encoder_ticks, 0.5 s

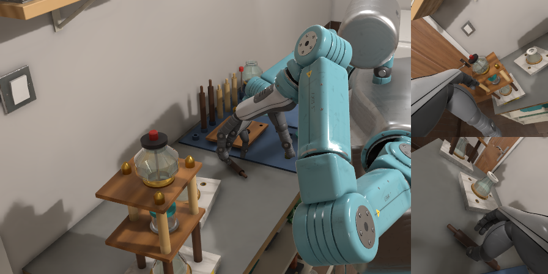R joints 84 75 -93 123 66 -41 18, 454 -262 48, 0 1 -100, 79 61 0, 39, tips 15 19 125, 24 73 125, 7 74 125. L joints 123 64 -48 130 105 -116 68, 341 269 401, 0 0 -100, -100 0 0, 96, tips 15 12 123, 21 -106 124, 4 -106 125. Torso joints 248. Base. Camera 280 1045 878, 17 -85 -50, -98 -17 -6
3002,2902,990,3443,2794,1586,2249,39,15,19,125,24,73,125,7,74,125,3445,2775,1499,3529,3238,730,2817,96,15,12,123,21,-106,124,4,-106,125,248,0,0,2048

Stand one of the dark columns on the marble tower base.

2984,2896,985,3435,2766,1603,2260,36,15,22,125,24,73,125,7,73,125,3445,2774,1498,3529,3238,730,2817,96,15,12,123,21,-106,124,4,-106,125,248,0,0,2048
